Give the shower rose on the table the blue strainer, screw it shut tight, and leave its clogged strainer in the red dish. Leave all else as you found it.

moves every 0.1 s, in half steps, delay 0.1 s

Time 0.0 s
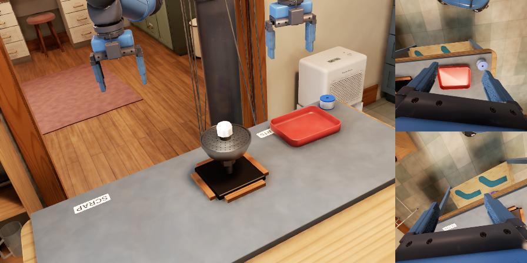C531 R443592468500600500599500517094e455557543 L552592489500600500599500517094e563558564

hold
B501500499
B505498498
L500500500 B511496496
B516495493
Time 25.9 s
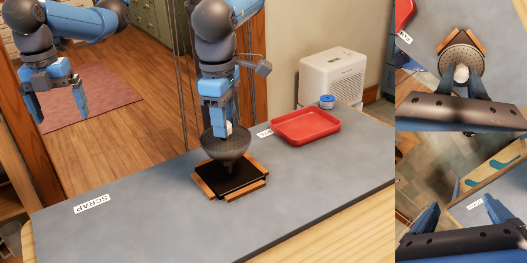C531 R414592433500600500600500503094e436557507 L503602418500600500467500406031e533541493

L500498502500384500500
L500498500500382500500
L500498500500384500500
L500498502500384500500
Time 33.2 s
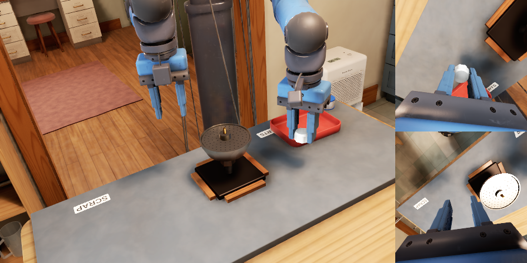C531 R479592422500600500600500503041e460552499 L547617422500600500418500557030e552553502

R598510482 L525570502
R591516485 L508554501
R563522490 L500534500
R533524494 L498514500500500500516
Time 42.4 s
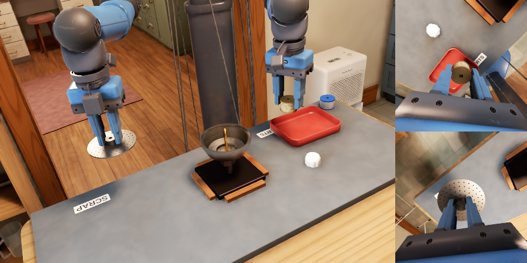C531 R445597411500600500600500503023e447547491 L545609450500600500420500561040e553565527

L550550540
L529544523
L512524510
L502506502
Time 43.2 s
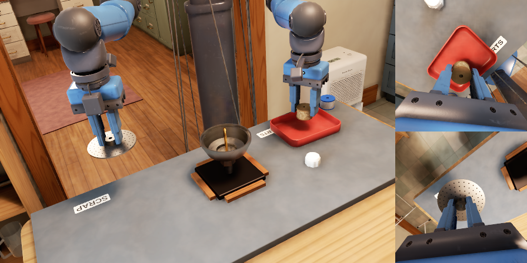C531 R445597411500600500600500503023e447547491 L555620458500600500421500561040e557567538

L500532500
L500534500
L500528500
L500520500
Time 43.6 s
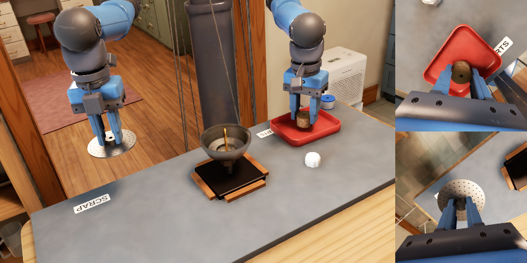C531 R445597411500600500600500503023e447547491 L555626458500600500420500561040e557567538

L500514502500500500517
hold
hold
hold
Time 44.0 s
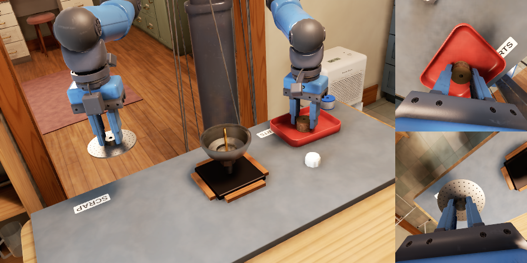C531 R445597411500600500600500503023e447547491 L555629458500600500420500561041e557567538

hold
hold
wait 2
L500482500
L502462502
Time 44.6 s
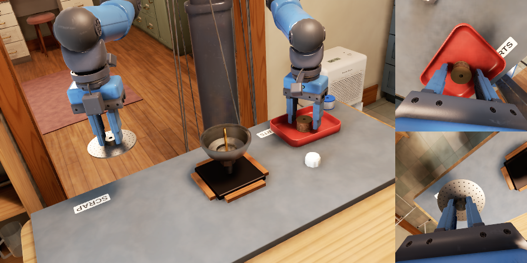C531 R445597411500600500600500503023e447547491 L555629458500600500420500561057e557567538

L511454514
L524458530
L539466548
L550474562
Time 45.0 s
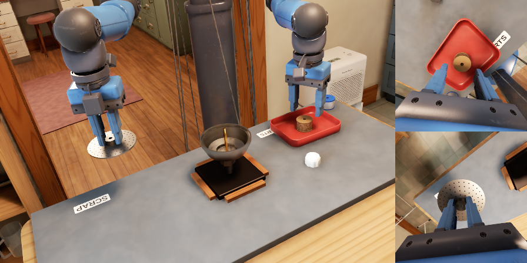C531 R445597411500600500600500503023e447547491 L558620461500600500420500561057e557568541

L555486567
L557496569
L555508565
L547520558
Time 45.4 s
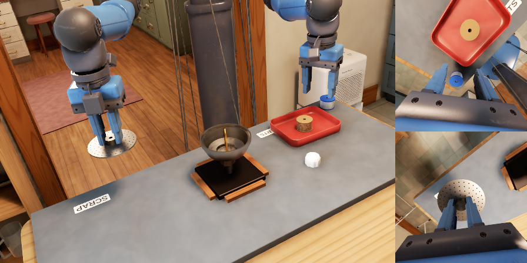C531 R445597411500600500600500503023e447547491 L570616475500600500420500561057e557569554

L531528537
L515528517
L505518507
hold
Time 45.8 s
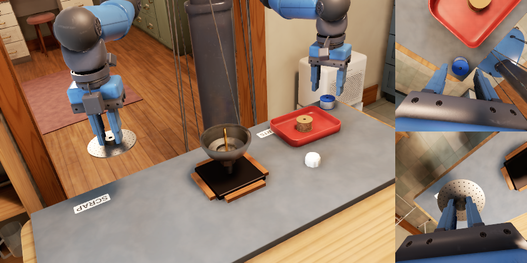C531 R445597411500600500600500503023e447547491 L577621484500600500420500561057e555568561

hold
hold
L502516500
L502530498
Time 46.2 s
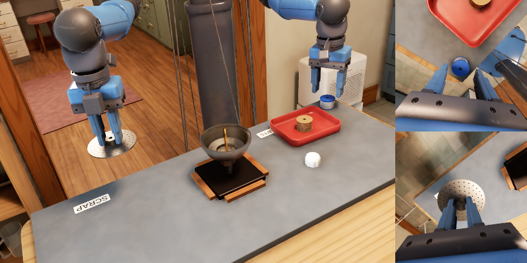C531 R445597411500600500600500503023e447547491 L577623484500600500420500561057e555568561

L502530498
L500526500
L500516500
hold
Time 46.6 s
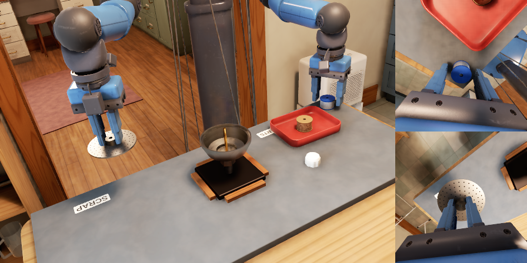C531 R445597411500600500600500503023e447547491 L577629484500600500420500561057e555568561

hold
L500498502500500500479
hold
hold
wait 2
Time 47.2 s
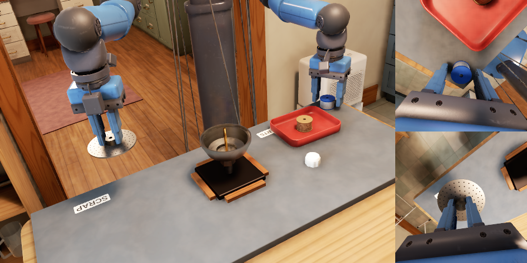C531 R445597411500600500600500503023e447547491 L577629484500600500420500561056e555568561

hold
hold
hold
L500492500
L498482498
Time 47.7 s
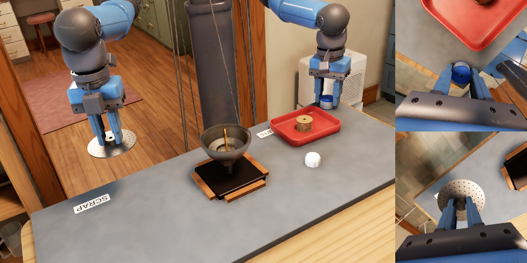C531 R445597411500600500600500503023e447547491 L577629484500600500420500561039e555568561

L490468492
L480456481
L461450466
L444448451
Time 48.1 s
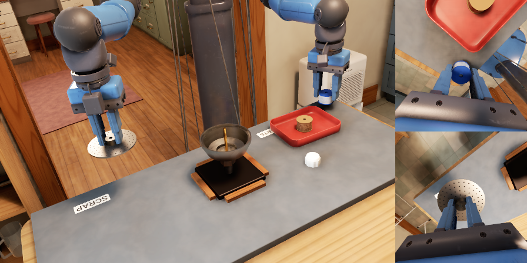C531 R445597411500600500600500503023e447547491 L575623482501600500420500561039e555568559

L435450443
L432454439
L432460437
L432462437
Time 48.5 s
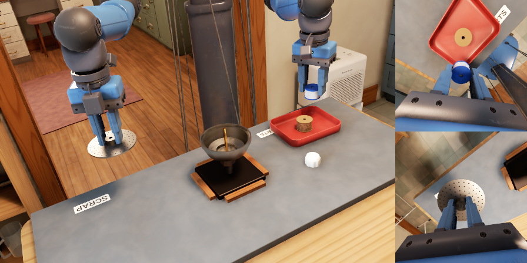C531 R445597411500600500600500503023e447547491 L561612470501600500420501561039e557569548

L430464440
L430466438
L428468438
L428470438
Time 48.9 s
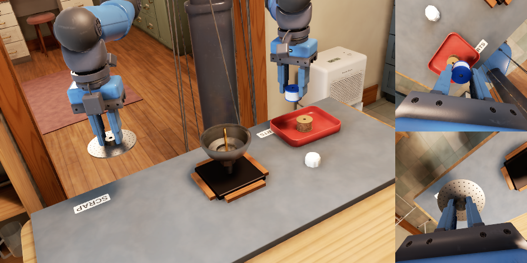C531 R445597411500600500600500503023e447547491 L546604456501600500420500561039e554566532

L427472436
L427472436
L429472436
L429476436
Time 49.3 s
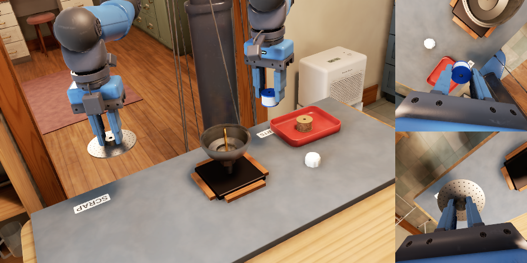C531 R445597411500600500600500503023e447547491 L529598441501600501420500561039e547560516

L427478436
L425480437
L430488440
L439496446
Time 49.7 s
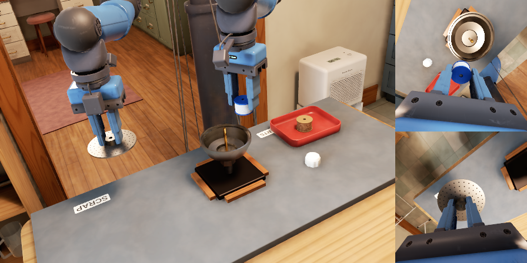C531 R445597411500600500600500503023e447547491 L513593427501600501420500561039e538550500

L461508464
L483516483
L495512497
L500504502
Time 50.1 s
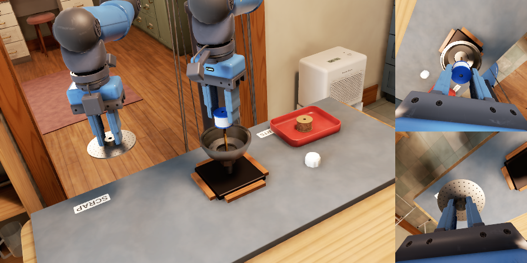C531 R445597411500600500600500503023e447547491 L503595418501600501420500561039e533541492

hold
hold
hold
L502502500
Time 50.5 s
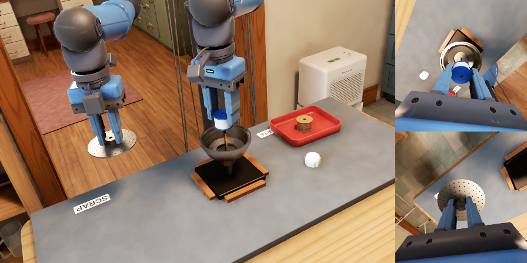C531 R445597411500600500600500503023e447547491 L503595418500600500420500561039e533541492

L502504500
L502506500
L500508502
L500510502
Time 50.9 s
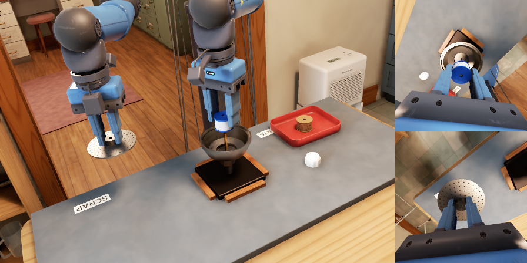C531 R445597411500600500600500503023e447547491 L503596418500600500420500561039e533541492

L498510500
L500506500
hold
L500500502
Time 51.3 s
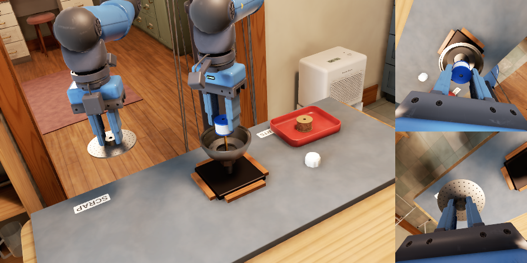C531 R445597411500600500600500503023e447547491 L503598418500600500420500561039e533541492

hold
hold
L500512500
L500528500
L500536500
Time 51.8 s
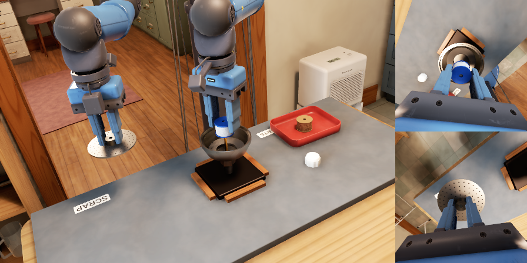C531 R445597411500600500600500503023e447547491 L503602418500600500420500561039e533541492

L500536500
L500532502
L500530502
L500524500
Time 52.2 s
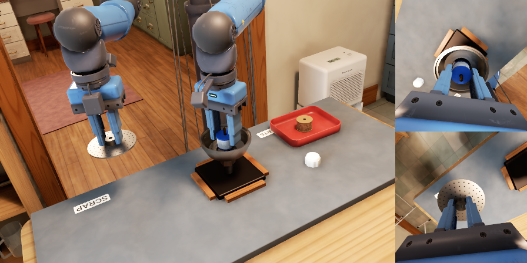C531 R445597411500600500600500503023e447547491 L503608418500600500420500561039e533541492

L500518500498500500511
L500510500
hold
hold
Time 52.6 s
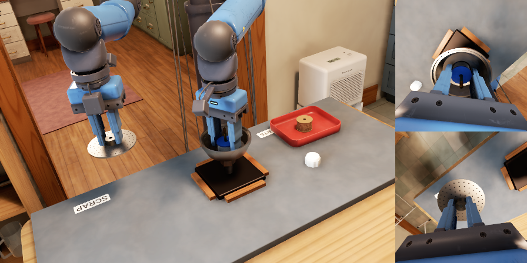C531 R445597411500600500600500503023e447547491 L503612418500600500420500561046e532540492

hold
hold
L500478502
R504498501 L500454502
R525496505 L500440500
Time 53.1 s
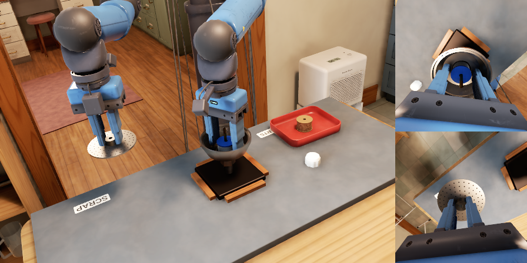C531 R445597411500600500600500503023e447547491 L503610418500600500420500561050e533541492

R552494509 L502438502502500500496
R575492511 L519442503
R590492512 L540450505
R594492511 L567472508
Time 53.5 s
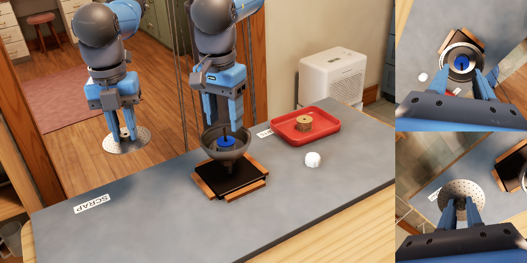C531 R455596413500600500600500503023e452548492 L505597418500600500420500561050e534542493

R596494511 L587492508
R596494511 L593512509500500500500
R594494511 L591524508
R594496511 L587536508
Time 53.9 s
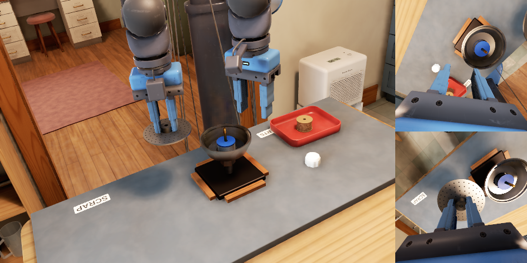C531 R477595415500600500600500503023e461548493 L522594420500600500420500561046e542547497

R592498512 L583544509
R583500511 L579554508
R573504509 L570562507
R548510505 L558572506
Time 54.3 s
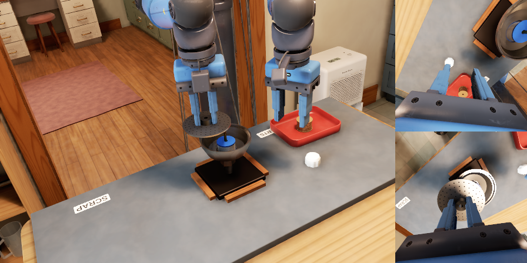C531 R497595417500600500600500503023e470545492 L541604422500600500421500561046e551552501

R521512502 L543576504
R504508501 L523566504
L508548501
L502524500
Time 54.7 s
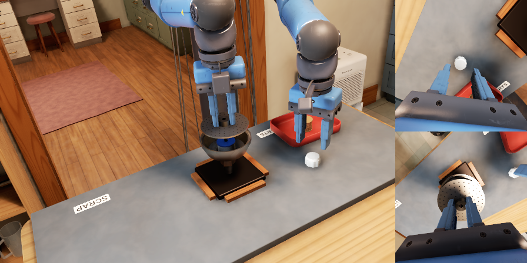C531 R504597418500600500600500503023e473544492 L551620423500600500421500561046e554553502

hold
hold
R500500502
hold
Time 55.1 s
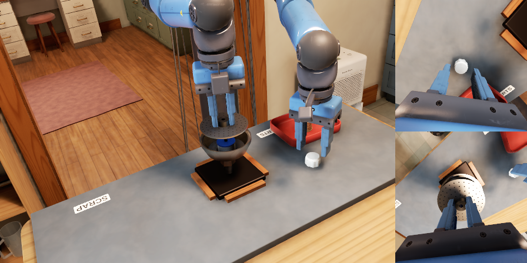C531 R503597418500600500600500503023e473544492 L551624422500600500421500561046e555553501

hold
hold
R500500502
R500504502
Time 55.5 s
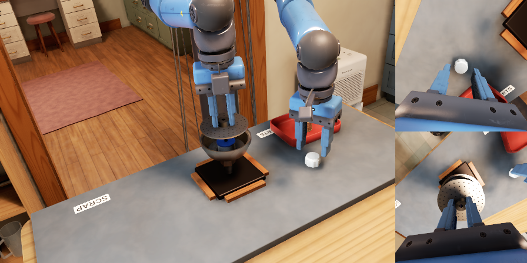C531 R503598418500600500600500503023e473544492 L551624422500600500421500561046e555553502

R500508502
R500510502
R500510500
R500508500
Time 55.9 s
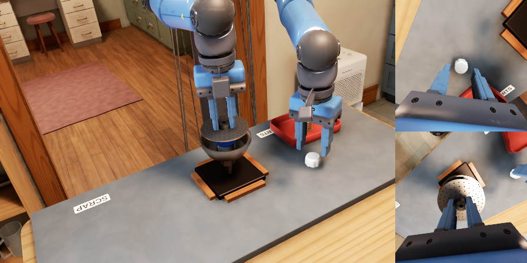C531 R503600419500600500600500503023e473544492 L551624422500600500421500561046e555553502

hold
hold
R500500502 L500502502
R500512502 L500518502
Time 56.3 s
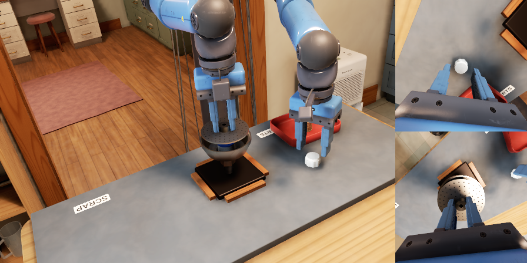C531 R503601418500600500600500503023e473544492 L551624422500600500421500561046e555553502

R500524500 L500536502
R500524500 L502538500
R500518500 L502532498
R500510500 L500516498
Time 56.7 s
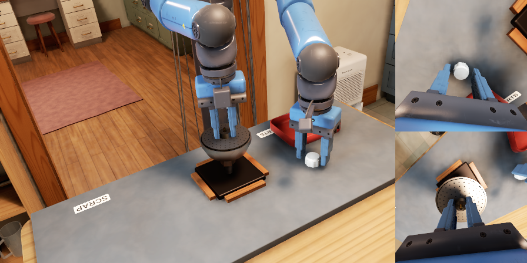C531 R503605419500600500600500503023e473544492 L551631423500600500420500561046e555552500

hold
L498500502
R500502502500500500517 L500500502500500500478
hold
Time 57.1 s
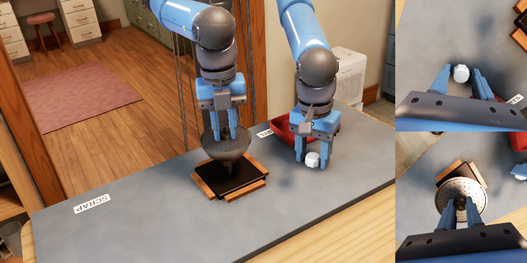C531 R503606418500600500600500503023e473544492 L551632423500600500421500561046e554551499

L500500500
hold
hold
hold
hold
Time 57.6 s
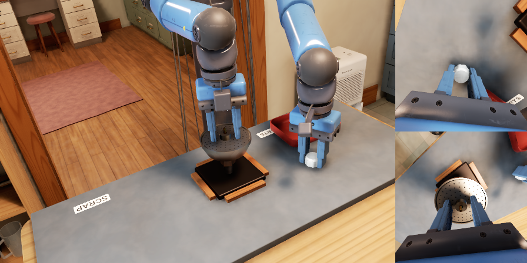C531 R504606419500600500600500503040e473544492 L551632423500600500421500561031e555551499

hold
R500472500 L500492500
R496446501 L500480500
R475448498 L496462501
R450464495 L488444500
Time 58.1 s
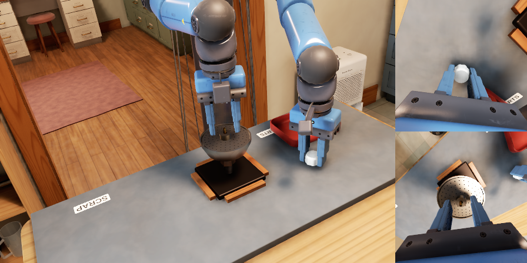C531 R503600418500600500600500503040e473544493 L551630422500600500420500561030e555552500

R423476492 L469428498500498500500
R402488490 L451418497
R394496489 L436420496502498500500
R396500487 L424428494
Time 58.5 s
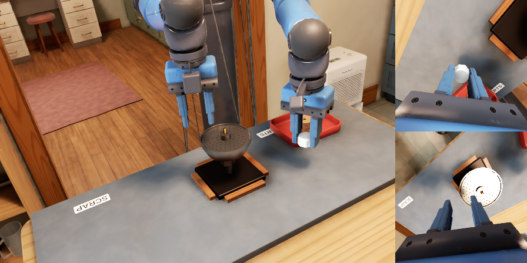C531 R488595417500600500600500503040e465547493 L545615422500600499420500560030e552553502

R396502487 L417436493500498500500
R398504488 L413444492500496500500
R398506488 L409454492
R402508490 L405462493500498502500
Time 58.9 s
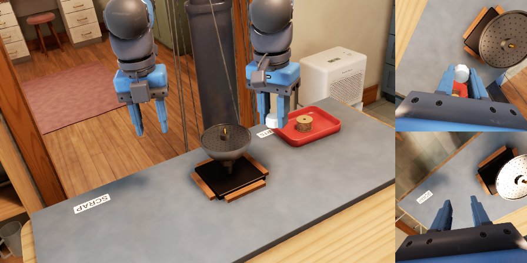C531 R464595414500600500600500503040e455548492 L527601420501600500419501558030e544549498

R419506491 L405474491
R442504492 L415490493500498500500
R469502498 L446508496
L477518498
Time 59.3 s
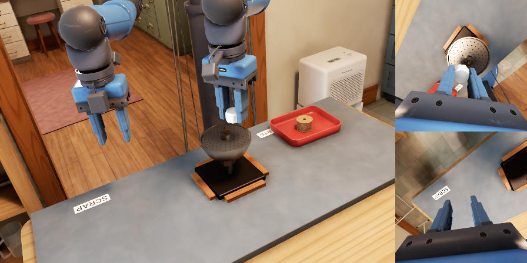C531 R446597411500600500600500503040e448547491 L506595419501600500418500557030e534542493

L496514501
hold
R502498500 L502500502
hold
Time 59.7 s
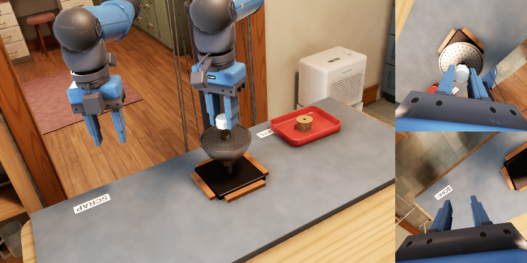C531 R445597411500600500600500503040e447547491 L504598418500600500418500557030e533541493

L498500500
hold
L500500500
L500502500
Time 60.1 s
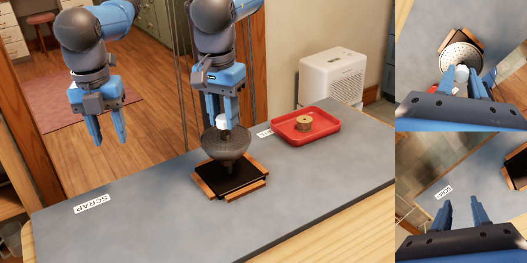C531 R445597411500600500600500503040e447547491 L503598418500600500418500557030e533541493

L498504500
L498508500
L500510500
L500510500
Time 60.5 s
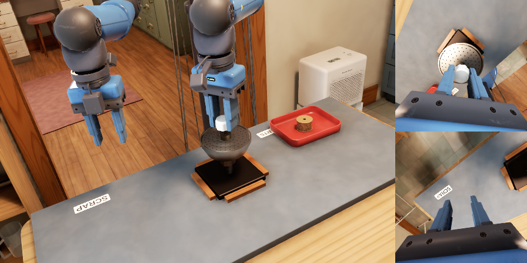C531 R445597411500600500600500503040e447547491 L503599418500600500418500557030e533541493

L500510500
L500510500
L500508500
hold
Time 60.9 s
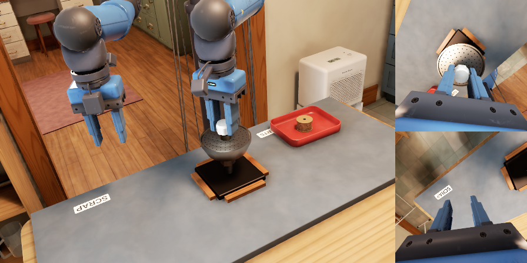C531 R445597411500600500600500503040e447547491 L503602418500600500418500557031e533541492

hold
hold
L500502500500548500500
L500502500500598500500
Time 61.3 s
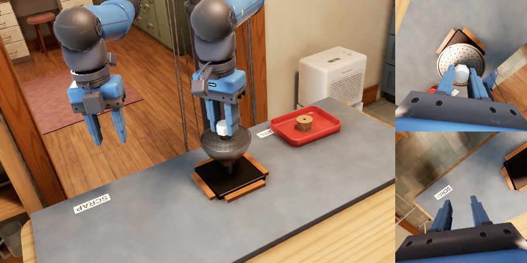C531 R445597411500600500600500503040e447547491 L503602418500600500421500561030e533541492

L500504500500616500500
L498504500500618500500
L498504500500618500500
L498504500500620500500
